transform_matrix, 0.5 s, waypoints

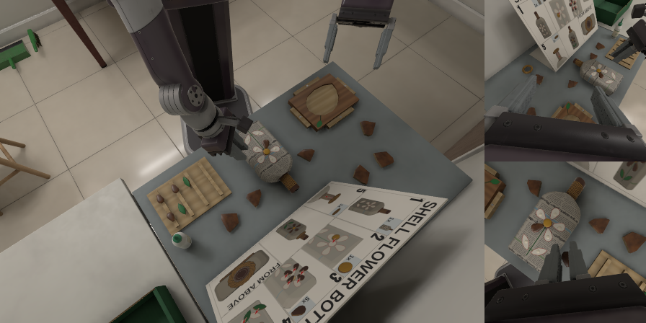R 509 42 95, 17 44 -88, 94 -35 1, 17. L 413 312 245, 72 -33 -60, -52 -84 -16, 94. Base. Camera 780 1 675, -39 6 -92, 20 98 -2
right matrix: 0.307 0.936 0.170 0.509 0.829 -0.351 0.435 0.042 0.467 0.008 -0.884 0.095; gripper: 0.017
left matrix: 0.450 -0.523 0.724 0.413 -0.434 -0.837 -0.334 0.312 0.780 -0.163 -0.604 0.245; gripper: 0.094
base: 0.000 0.000 0.000

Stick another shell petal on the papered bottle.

right matrix: -0.112 0.992 -0.053 0.506 0.878 0.124 0.463 0.105 0.466 0.006 -0.885 0.103; gripper: 0.014
left matrix: 0.450 -0.523 0.723 0.413 -0.434 -0.836 -0.335 0.312 0.780 -0.163 -0.604 0.245
